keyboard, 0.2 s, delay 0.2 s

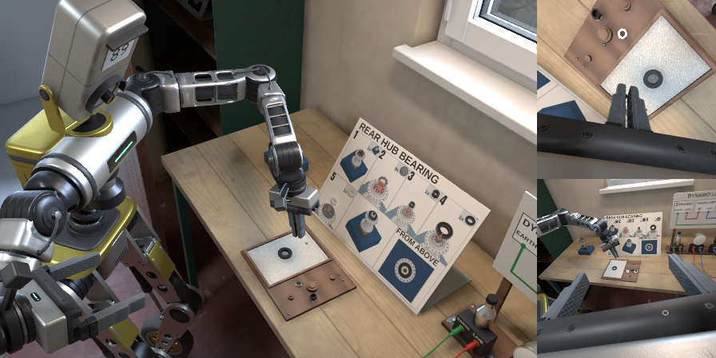R -222 578 452, 69 26 67, 71 -10 -70, 110. L 72 911 861, 14 97 -20, -83 23 52, 5. Base. Camera 1019, 0 65 76, 100 0 0

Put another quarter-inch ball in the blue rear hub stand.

L> a3 r11 w45 i3 e4 l2 x5
